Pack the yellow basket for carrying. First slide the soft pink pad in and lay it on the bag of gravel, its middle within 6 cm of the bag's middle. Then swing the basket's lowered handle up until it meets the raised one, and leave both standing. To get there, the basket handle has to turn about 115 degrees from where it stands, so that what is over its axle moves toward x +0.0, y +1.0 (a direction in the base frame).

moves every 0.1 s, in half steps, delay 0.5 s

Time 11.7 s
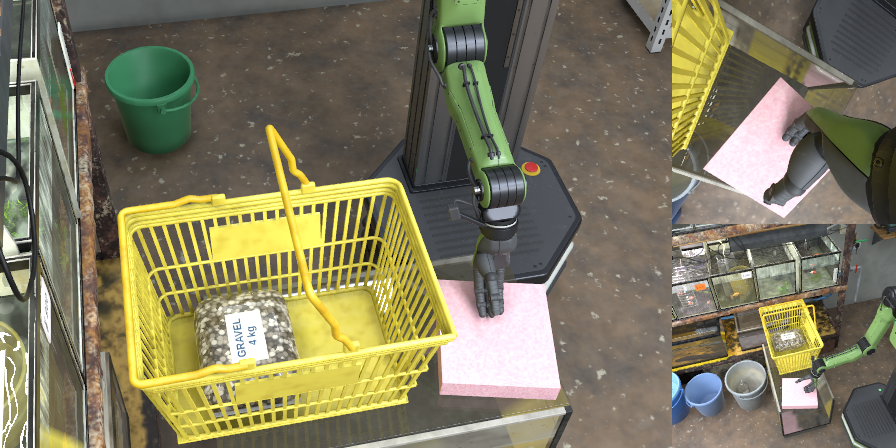C549 R576805469508556418501583556076t515500625i521592626m504591625r488594622e560736561

R488504550516500504500i500503500
R490504545514500503500i500503500m500505500
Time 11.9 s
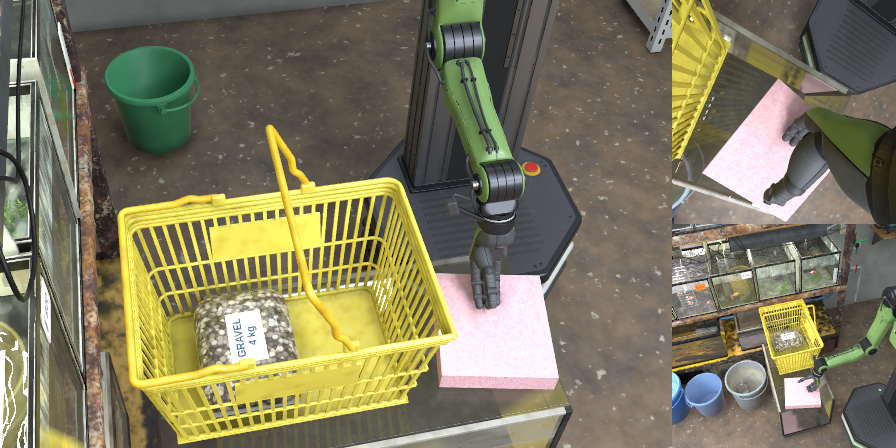C549 R575805473508559420500580560076t515500625i521591626m504591625r488594622e560737564

R491506541514500503500
R492502534514500503500m500505500
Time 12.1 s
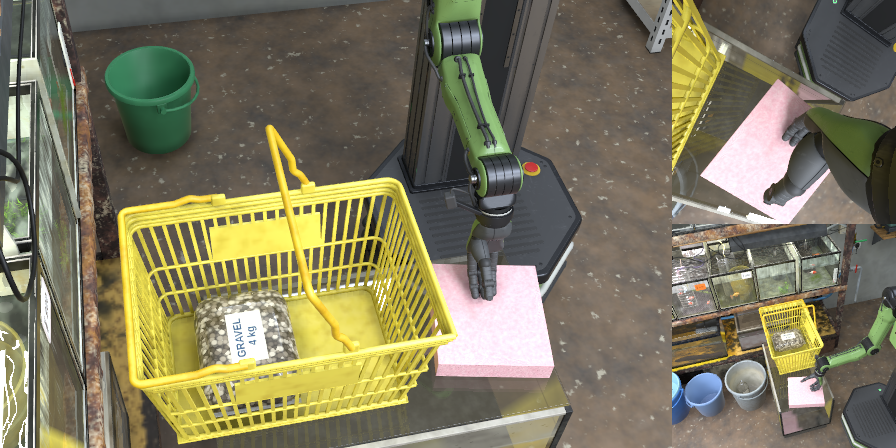C549 R574805478507563423499577563076t515500625i521592625m504591625r488594622e559737567

R493484521511500503500
R495470514511500503500
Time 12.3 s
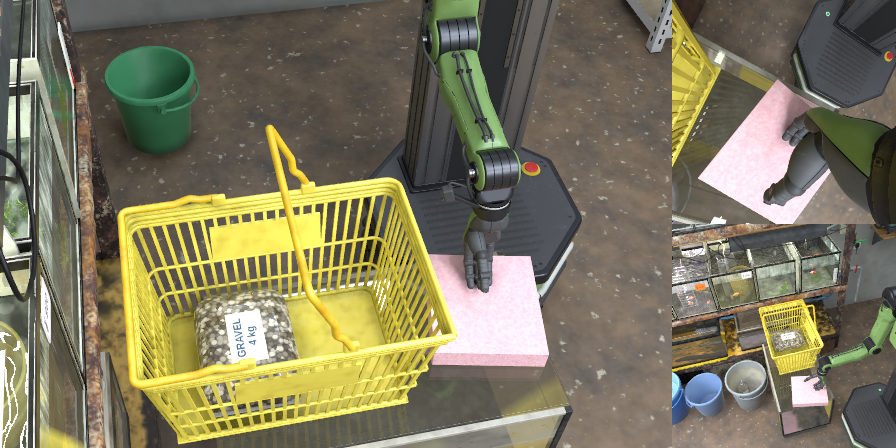C549 R573806483506567426498574567077t515500625i521593625m504592625r488594622e558737570

R485468530520500505500m500501500
R476478554530500509500i500499500m500497500
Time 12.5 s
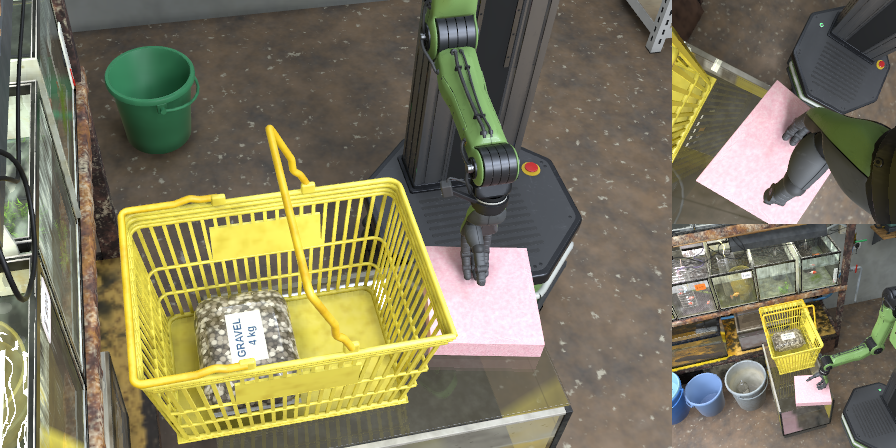C549 R572806488506570429498571570078t515500625i521593625m504592625r488594622e558738572

R465498580538500512500i500498500
R461516593540500513500
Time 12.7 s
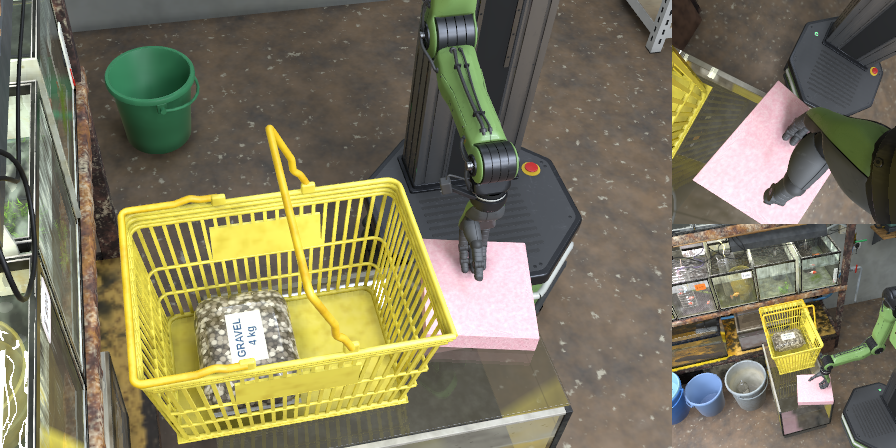C549 R571805490505573432497568573079t515500625i521594625m504595625r488594622e558738572

R467536590534500511500m500499500
R476546574527502507500
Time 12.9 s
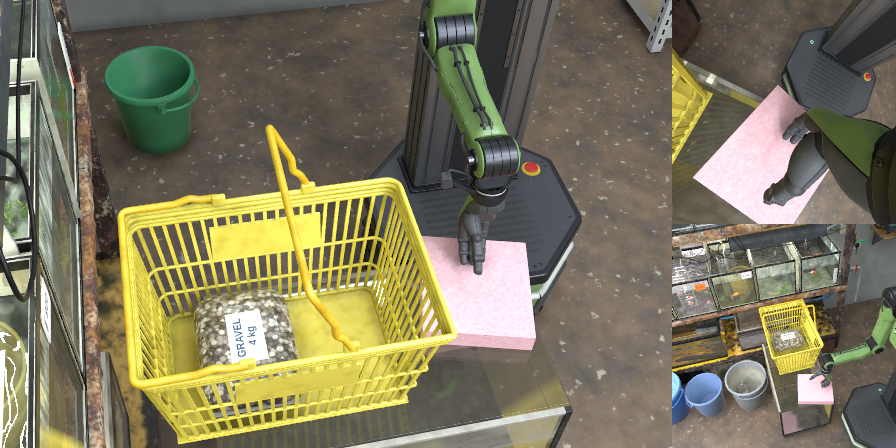C549 R570802493504578437496563577081t515500625i521595625m504597625r488594622e558738572

R488532544516502504500
R496512516
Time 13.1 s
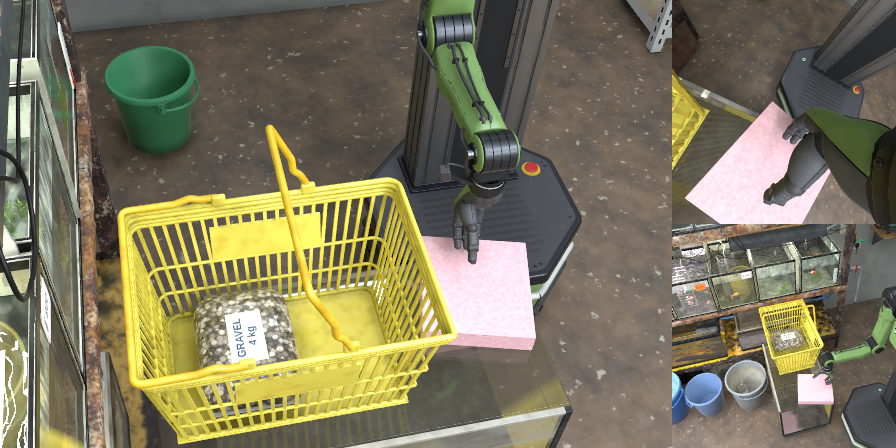C549 R566801501500585448493552585079t515500625i521594625m504595625r488594622e556738574

hold
hold
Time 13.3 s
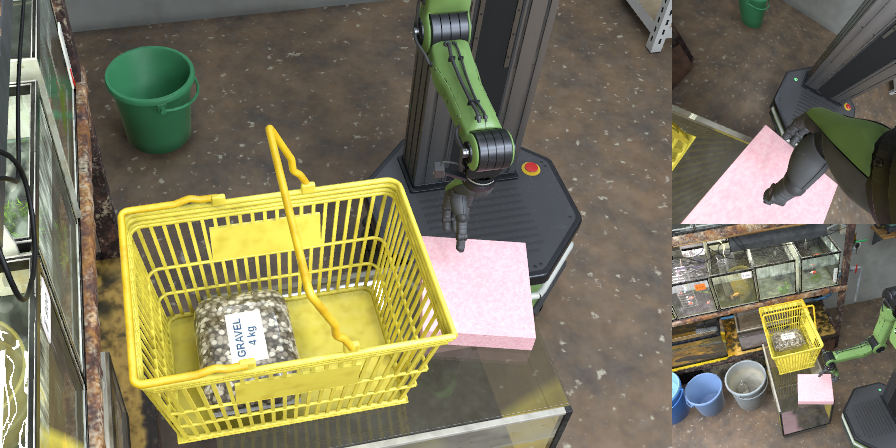C549 R562805512497591460491540591078t515500625i521593625m504594625r488594622e555738576

hold
hold
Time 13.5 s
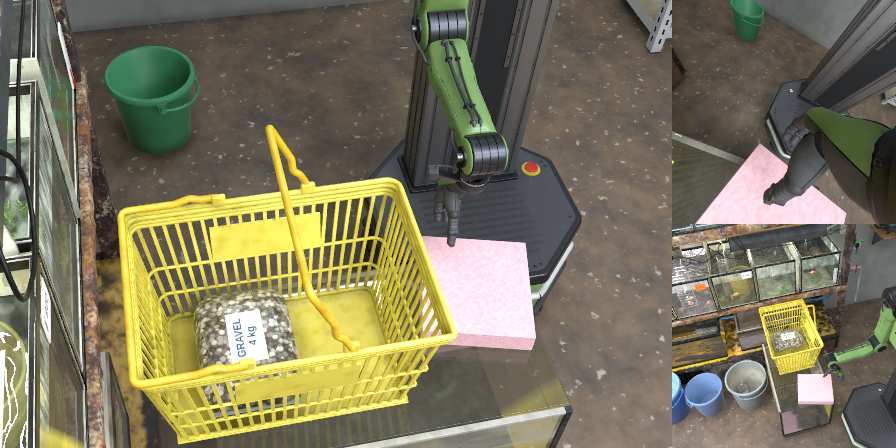C549 R561809517495594466491534594078t515500625i521593625m504594625r488594622e554738577

R507520487
R514540477497500497500
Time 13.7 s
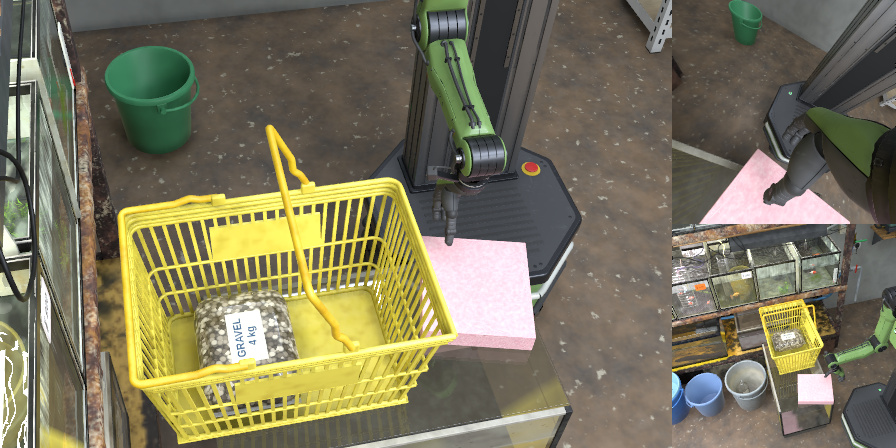C549 R561809518495594466491534594078t515500625i521593625m504594625r488594622e554738577

R512546481493500496500
R504542496490500496500
R496530507484498496500
R490520513477498495500
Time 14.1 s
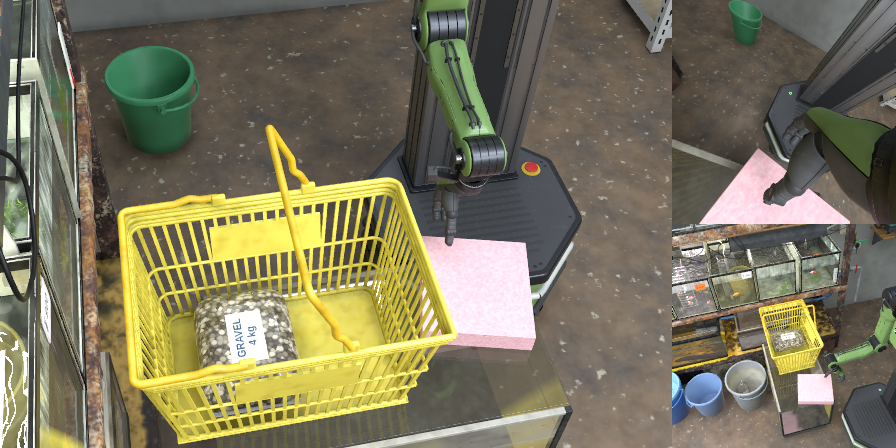C549 R561809517495594466492534594078t515500625i521593625m504594625r488594622e555738576

R488516519472498495500t500502500
R486516520469498495500
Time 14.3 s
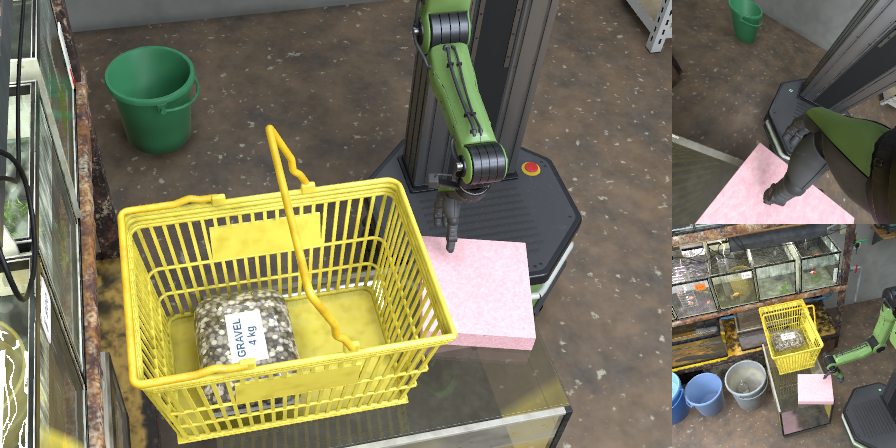C549 R563814514496593465492535593078t515500625i521593625m504594625r488594622e556738573

R485516519466498495500t501505500
R486516514465498494500t501507500i500496500m500496500r500496500
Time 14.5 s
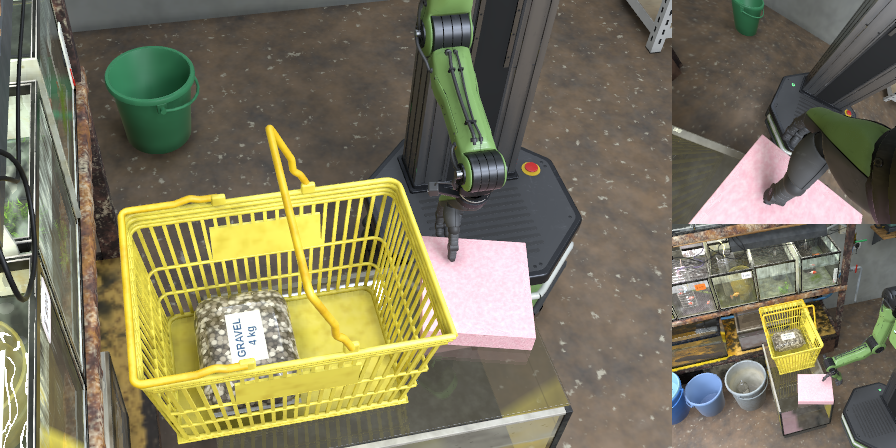C549 R563819514497592461492539592079t515499625i521593625m504594625r488594622e556738575

R487514505465498494500t501508501
R489512495465498494500i500496501m500499500r500493500
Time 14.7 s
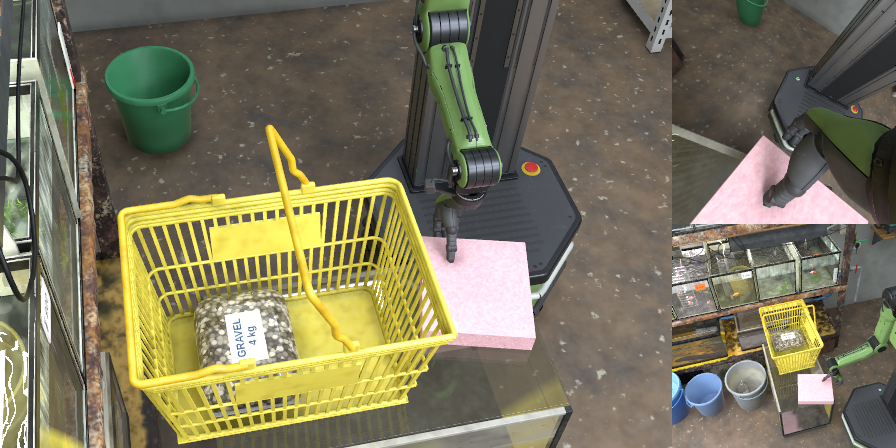C549 R562820515499588452492548588082t514497624i521593625m504594625r488594622e554738582

R494510492465498494500t501513501i500494501m500498500r500494500
R500508492466498492500t502507500i500495500m500495500r500495500
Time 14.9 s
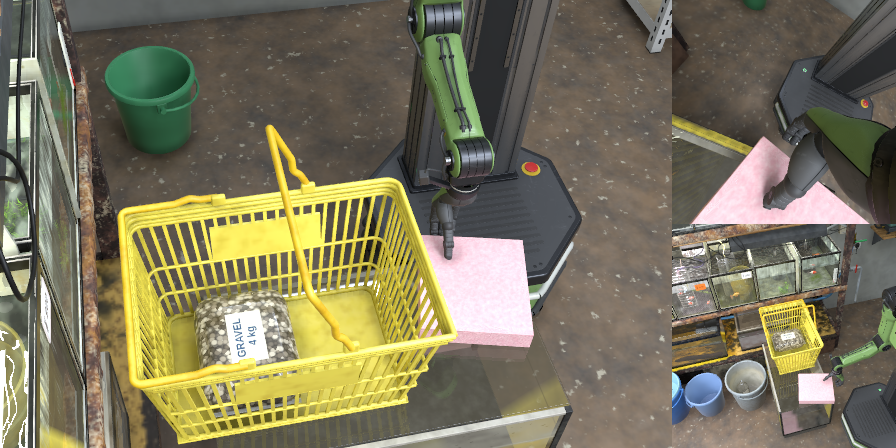C549 R560821517501582442492558581082t514496624i521593625m504594625r488594622e551737589

R501506493470498494500t502505500
R503504494477498495500t502499500i500497500m500495500r500496500
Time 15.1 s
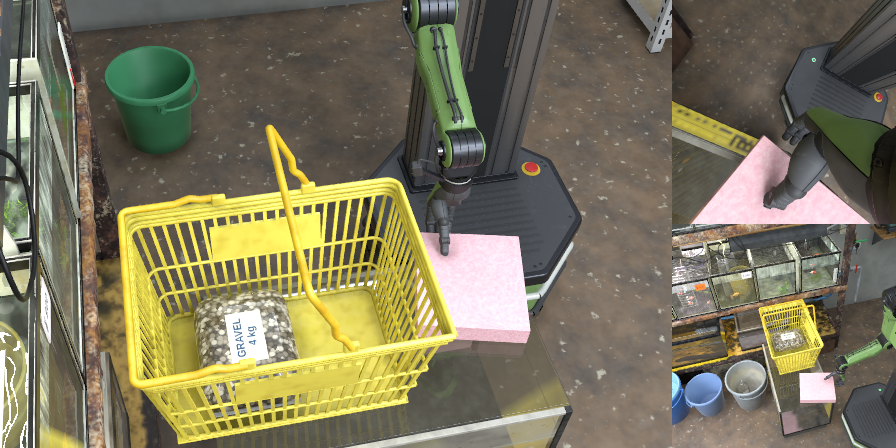C549 R559823517503573432493568573078t514499624i521591625m504592625r488592622e549736594

R503500494480498495500i500496500m500495500
R503498494483500495500t502505501i500499500m500499500r500496500
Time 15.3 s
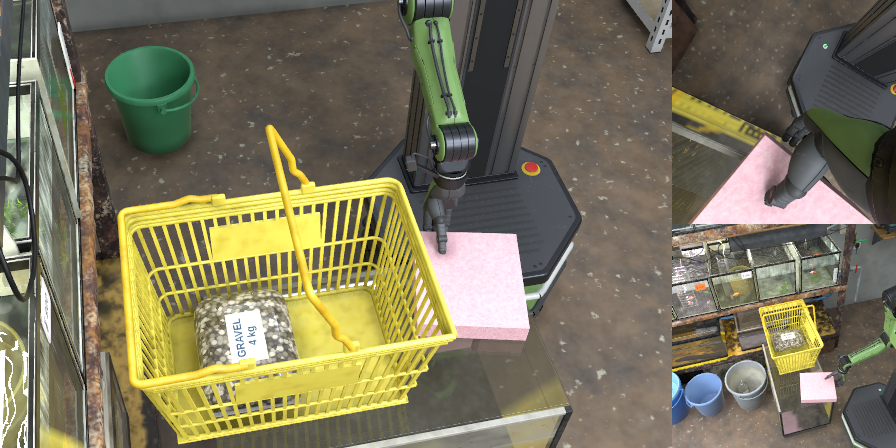C549 R558823516505564423494577564075t513500624i521589626m504591625r488588622e548736598

R501496496487500496500t501512501i500497500m500499500r500497500
R503496497490500499500t500508500i500495500m500495500r500495500
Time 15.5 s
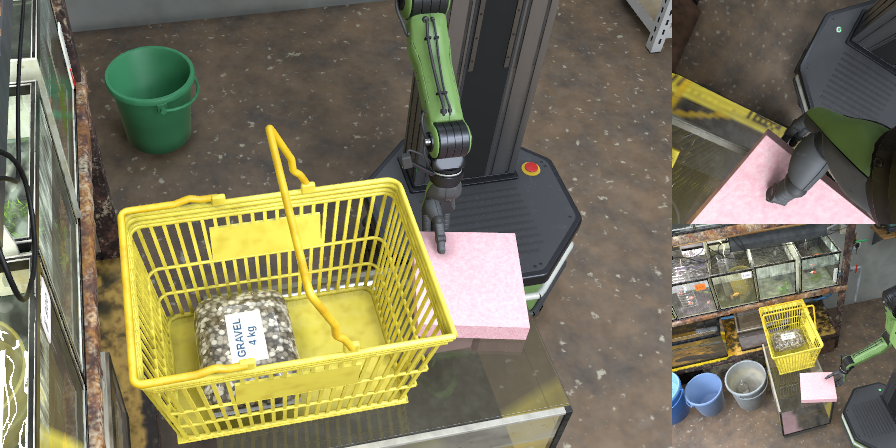C549 R558823515508554416496584553067t513504624i521585626m504587625r488585622e547735600

R501494499t500510500r500495500
R503494500497500500500t500510500i500495500m500495500r500495500
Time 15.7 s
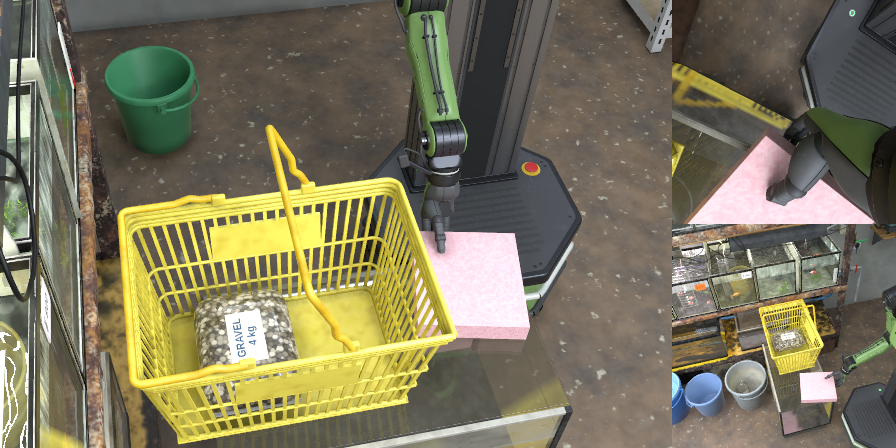C549 R559824514509547412497588547066t514503624i521583626m504585625r488583622e547735601

R501492501500500500500t500510500i500495500m500495500r500496500
R501492501504500501500i500494500m500495500r500495500
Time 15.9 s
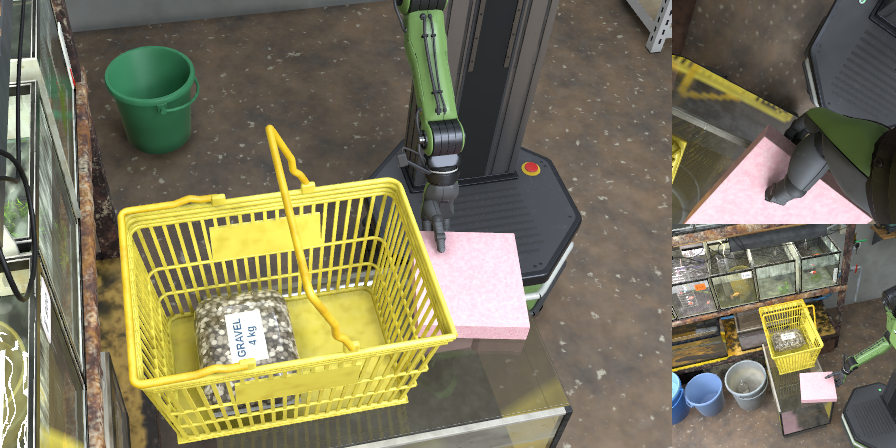C549 R559823513510541409499591541062t515506625i521582625m504583625r488581622e547735601

R500492500i500495500m500495500
R500492500504500501500t500506499m500495500
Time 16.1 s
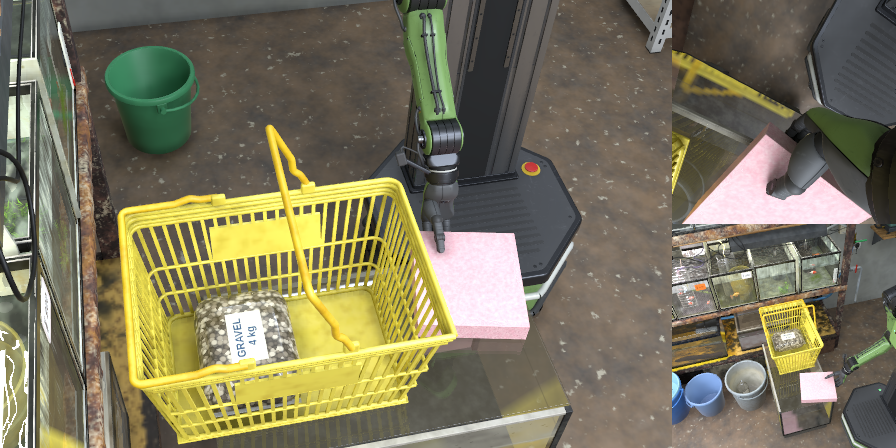C549 R559822513510538408500592538054t515511625i521578626m504581625r488578622e547735602

Rt500504499m500499500r500495500
Rt500511498i500494499m500498499r500493500
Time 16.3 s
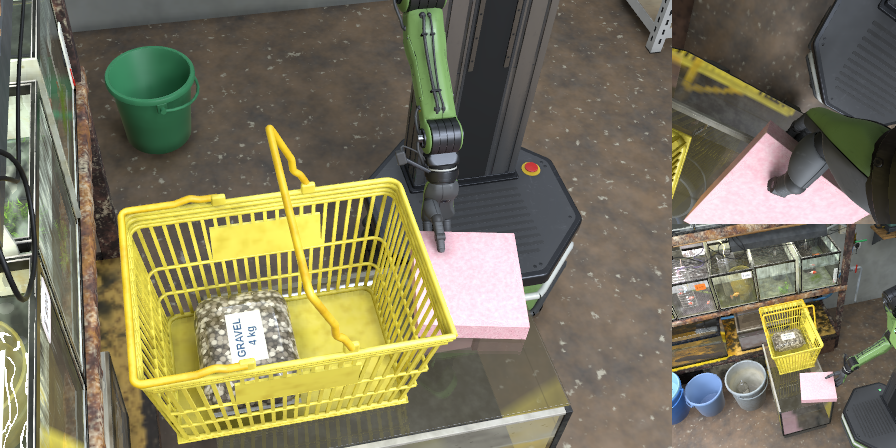C549 R559822513511537408500593538046t516515625i521576626m504578625r488575622e547734603

Rt500517497i500490498m500496499
Rt501520496i500489498m500495499
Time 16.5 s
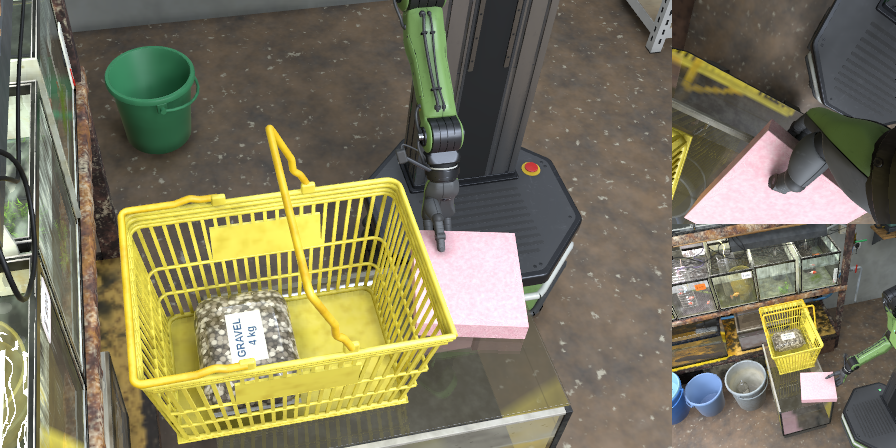C549 R559821513510539409499592539040t516518625i521572626m504574625r488573622e547734603

Rt501518496i500490498m500496499r500496499
Rt501517496i499490498m500496499r500495499
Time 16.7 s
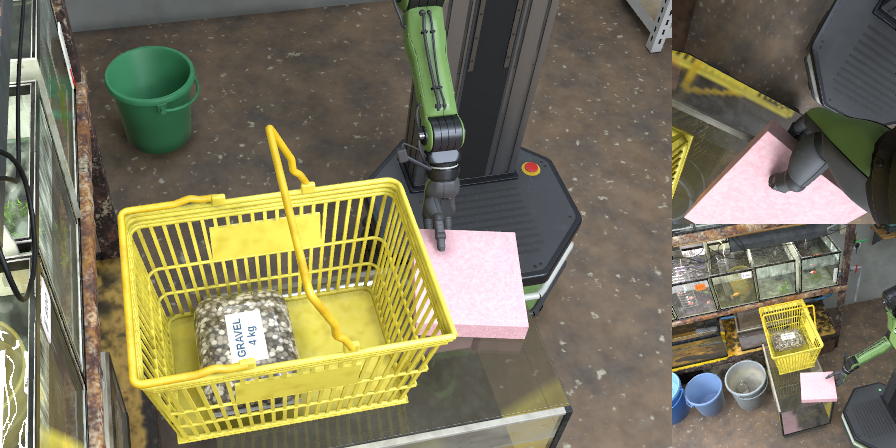C549 R559820513510541409499591541038t516519625i521571626m504571626r488572622e547734603

Rm500496499r500494499
Rt501517496
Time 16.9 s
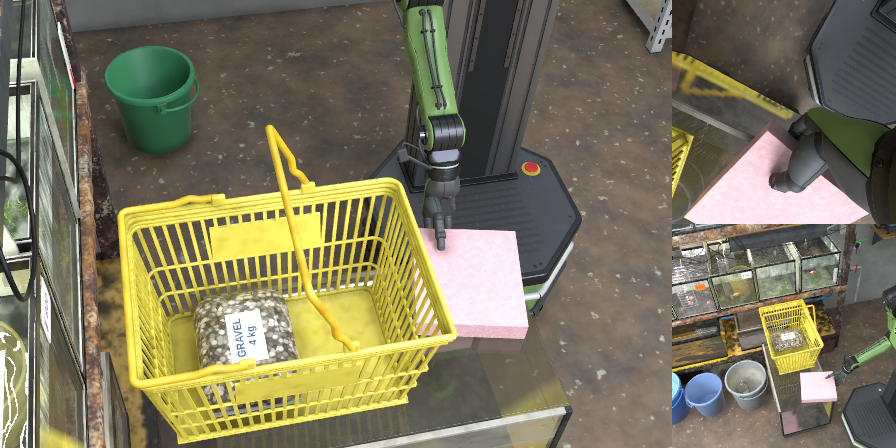C549 R559820513510541409499591541035t516520625i521570625m504571625r488569622e547734603

Ri500491498m500497500r500497499
Rt501518495r500497499
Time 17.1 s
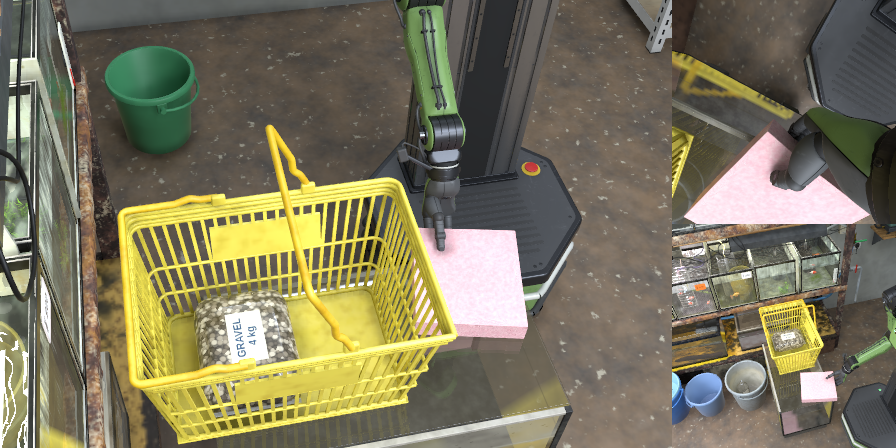C549 R559820513510541409499591541027t516525624i521566625m504568625r488568622e547734603

Ri500490497m500496499
Rt501519495
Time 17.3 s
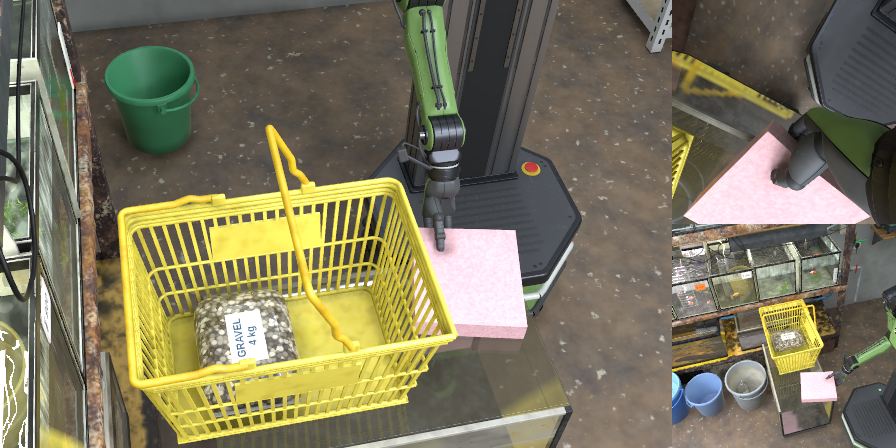C549 R559820513510541409499591541026t516525624i521565625m504566624r488567622e547734603

hold
Ri500491498
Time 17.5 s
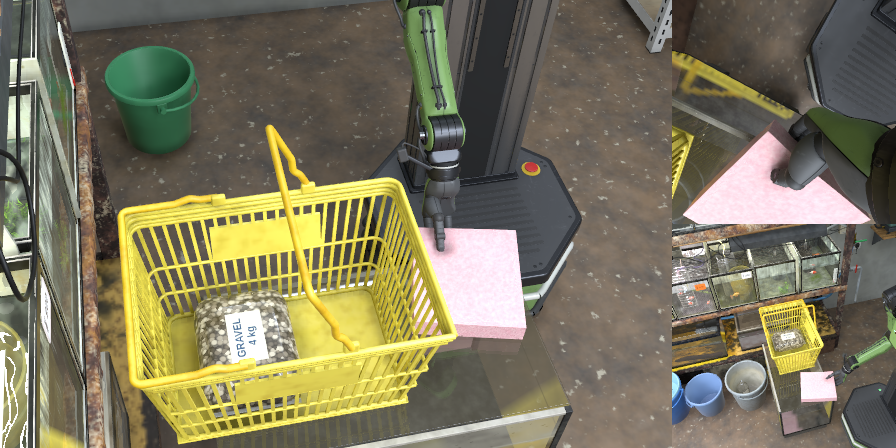C549 R559820513510540409499591541025t516525624i520565625m504566624r487566622e547734603

R501496496
R504482484496500499500i500490498
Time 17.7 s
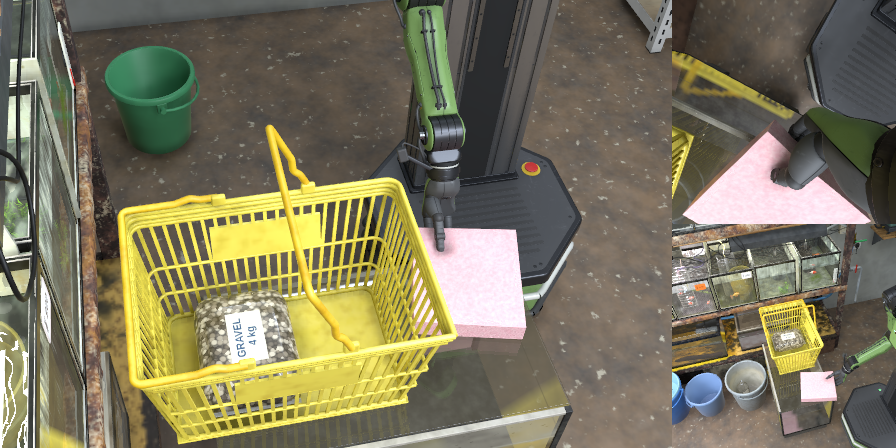C549 R559820513510540409499591541024t516526624i521564625m504565625r487566622e547734603

R506464467490500499500m500496499
R509450456490498499500
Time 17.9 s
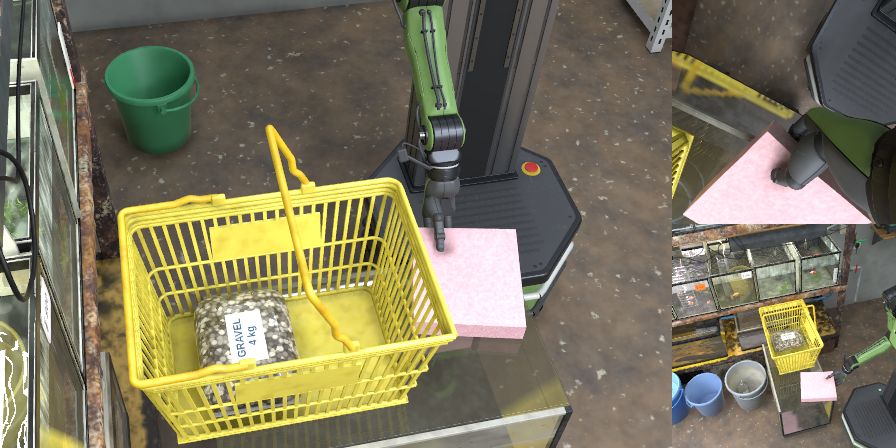C549 R559820513510541409499591541023t516526624i521563625m504564624r487566622e547734603

R513442449t500519495i499490497
R517436442500500500500m500496499
R523434439503502500500
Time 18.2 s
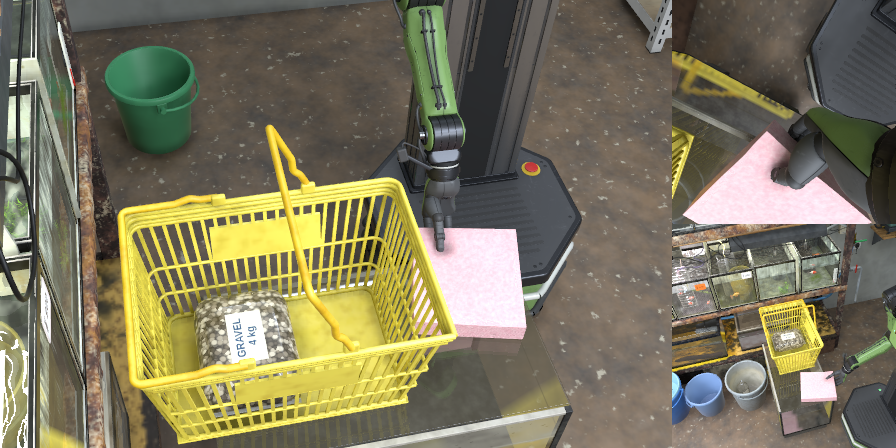C549 R559819512510540409499591540023t516526624i521564625m504564624r487566622e546734603

R534432441503502497500i500490497
R543430447501504493500t501519495m500496499
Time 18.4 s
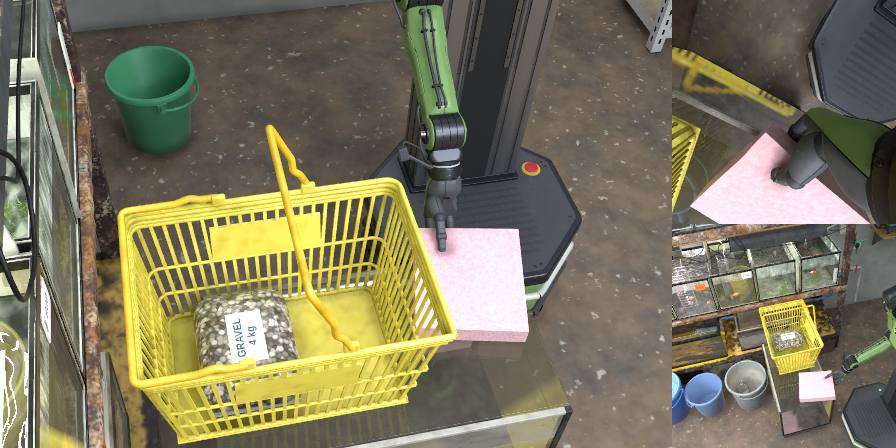C549 R560815508511537408499593537022t516526624i521563625m504564625r487566622e546734603

R544422454493504490500
R543416458484502488500t501520494i499490497
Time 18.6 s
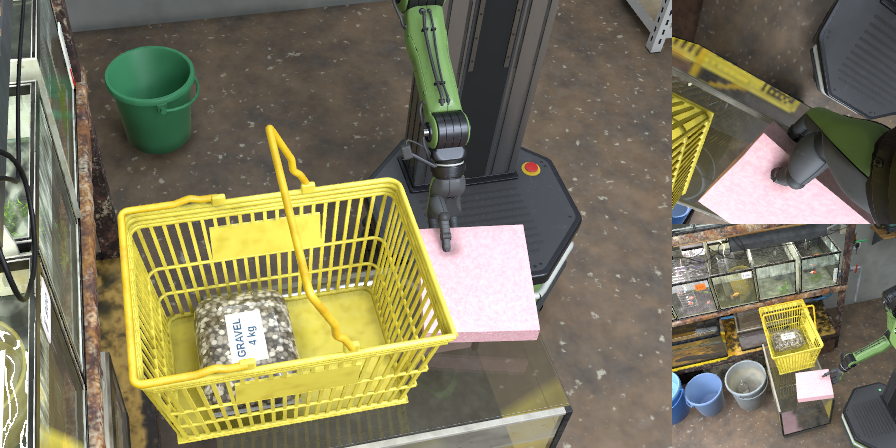C549 R561808503511536407499593536022t516526625i521563625m504564625r487566622e547735600

R536410465479502488500i499489497
R528404468474502489500
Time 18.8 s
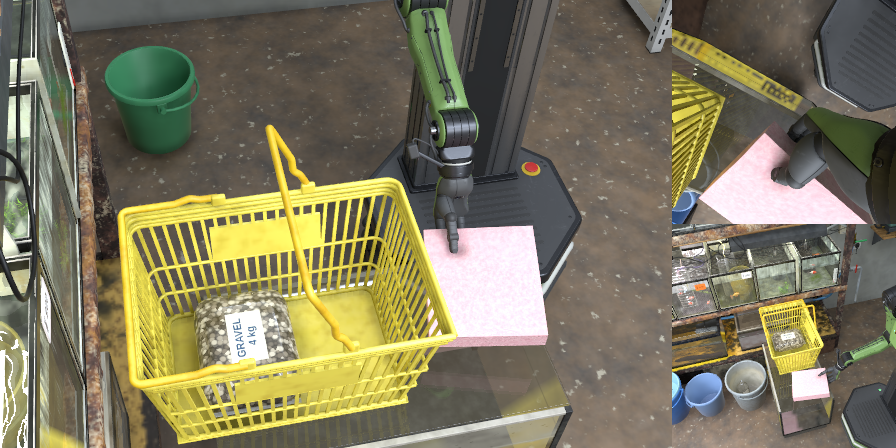C549 R564801496511537408500593537021t516527625i521563625m504563625r487566622e549736597

R513404469472500492500
R499404469469500495500
